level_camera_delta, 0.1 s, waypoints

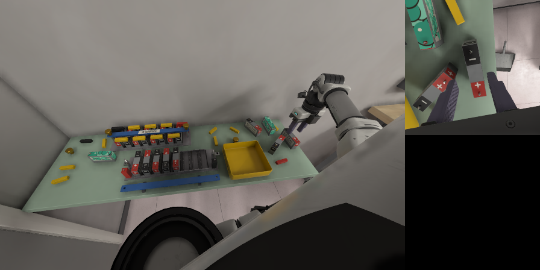R 431 456 434, 0 100 -2, 98 1 21, 44. Base. Head -28 48. Camera 544, 0 75 66, 100 0 0

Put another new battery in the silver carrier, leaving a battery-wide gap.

R505501502500503499500 B500500500
